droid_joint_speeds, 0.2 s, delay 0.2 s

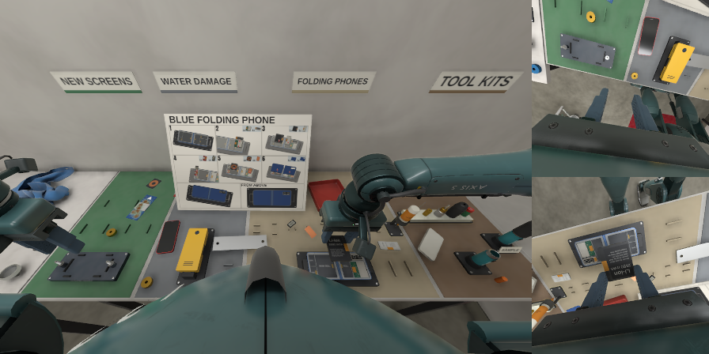R joints 92 53 -105 136 -98 80 -96, 303 -172 948, -1 1 -100, 0 100 1, 47. L joints 121 106 -109 138 93 -104 35, 248 385 1030, 0 -1 -100, 1 -100 1, 43. Torso joints 431. Base. Head 0 46. Camera 110 0 1360, 69 0 -72, 0 -100 0

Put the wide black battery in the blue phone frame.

[-0.48, -0.17, -0.28, -0.17, -0.67, -0.24, 0.17, 0.66, 0.00, 0.01, 0.00, 0.00, 0.00, 0.00, 0.00, 0.61, 0.000, 0.000, 0.000, 0.00, 0.00, 0.00]
